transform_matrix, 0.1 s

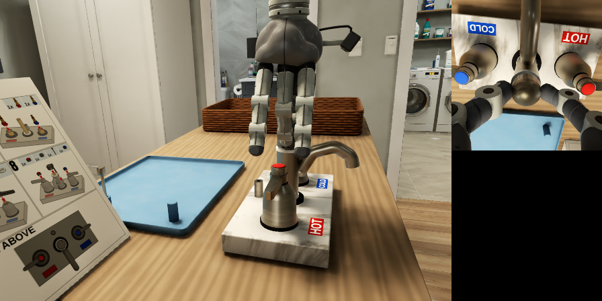R 460 31 996, 0 0 -100, -15 99 0, 29, tips 0 -28 176, 30 114 166, 0 25 178, -30 115 165. Base. Camera 327 537 1117, 43 -86 -28, -90 -43 -5
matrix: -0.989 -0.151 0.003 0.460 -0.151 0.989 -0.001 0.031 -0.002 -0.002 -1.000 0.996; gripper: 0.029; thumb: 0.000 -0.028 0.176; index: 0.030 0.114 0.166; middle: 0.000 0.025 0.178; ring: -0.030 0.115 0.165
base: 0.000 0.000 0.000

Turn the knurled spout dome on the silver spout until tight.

matrix: -0.993 0.120 0.001 0.461 0.120 0.993 -0.003 0.032 -0.001 -0.003 -1.000 0.997; gripper: 0.015; thumb: 0.000 -0.009 0.170; index: 0.030 0.109 0.169; middle: 0.000 0.000 0.168; ring: -0.030 0.107 0.170
